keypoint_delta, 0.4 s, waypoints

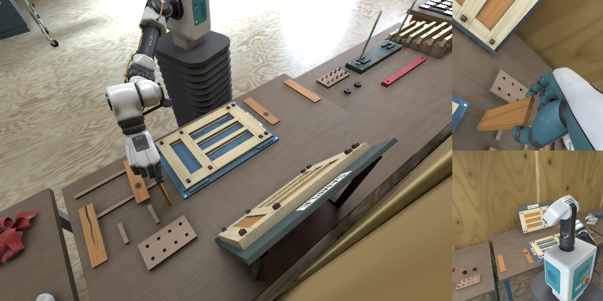R -244 544 350, -14 99 -8, 50 0 -87, 31, tips 15 15 124, 15 79 125, 6 44 67, -10 41 59, -22 41 53. Base. Camera 1560, -5 79 61, 100 6 0

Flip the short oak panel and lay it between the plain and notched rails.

R468497481561503518547503544t500505499i500495499m500500500r500500500l500500501 B500500500
